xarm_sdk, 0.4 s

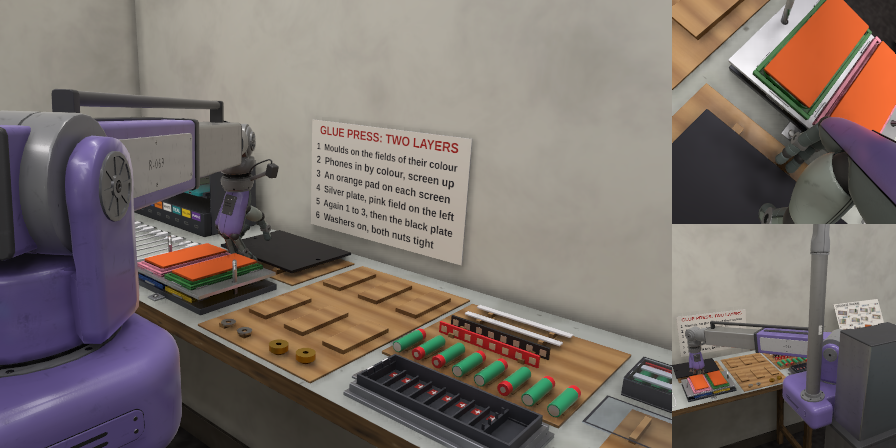R 682 440 841, 64 0 -77, -77 0 -64, 44, tips 15 18 122, 24 77 123, 6 76 123, -8 32 79, -18 32 71. Base. Camera -128 -519 1237, 71 65 -27, 68 -73 2
arm.set_servo_cartesian([682.0, 440.0, 841.1, -140.1, -0.2, -90.0])
arm.set_gripper_position(402)
arm.move_thumb(15.0, 17.6, 122.1)
arm.move_index(23.6, 77.0, 123.1)
arm.move_middle(6.1, 76.3, 122.8)
arm.move_ring(-8.3, 31.6, 78.6)
arm.move_little(-18.5, 32.0, 70.9)
base.move(0.0, 0.0, 0.0)

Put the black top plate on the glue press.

arm.set_servo_cartesian([703.4, 440.7, 840.3, -134.5, 0.0, -90.0])
arm.set_gripper_position(405)
arm.move_thumb(15.1, 17.4, 122.1)
arm.move_index(23.6, 76.5, 123.1)
arm.move_middle(6.1, 77.7, 122.9)
arm.move_ring(-8.3, 31.5, 78.3)
arm.move_little(-17.9, 32.7, 70.5)
